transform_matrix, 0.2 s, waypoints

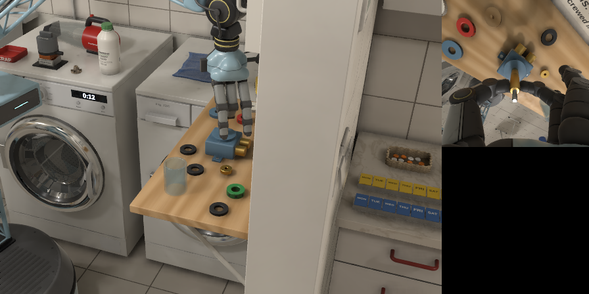R 836 230 1087, 0 0 -100, 71 -70 1, 14, tips 0 -21 157, 30 95 176, 0 16 160, -30 95 176. Base. Camera 1459 -909 1799, -41 74 -53, 87 50 2
matrix: 0.700 0.714 0.005 0.836 0.714 -0.700 -0.002 0.230 0.002 0.005 -1.000 1.087; gripper: 0.014; thumb: 0.000 -0.021 0.157; index: 0.030 0.095 0.176; middle: 0.000 0.016 0.160; ring: -0.030 0.095 0.176
base: 0.000 0.000 0.000

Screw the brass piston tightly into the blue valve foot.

matrix: 0.999 0.045 0.000 0.836 0.045 -0.999 -0.002 0.232 0.000 0.002 -1.000 1.088; gripper: 0.000; thumb: 0.000 -0.010 0.152; index: 0.030 0.094 0.176; middle: 0.000 -0.001 0.150
base: -0.001 0.000 0.000
